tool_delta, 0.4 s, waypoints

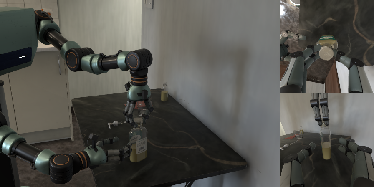R -64 550 908, 75 2 66, 66 -2 -75, 61, tips 0 -40 146, 12 38 146, -12 38 146. L -2 492 972, 0 100 -4, 84 2 54, 25, tips 0 21 145, 12 -22 146, -12 -20 146. Camera 1427, 0 36 93, 100 -1 0

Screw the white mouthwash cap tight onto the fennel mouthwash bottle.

R500500494500500500501t500499500i500500500m500500500 L543603492499504539486t500474488i500521492m500520492
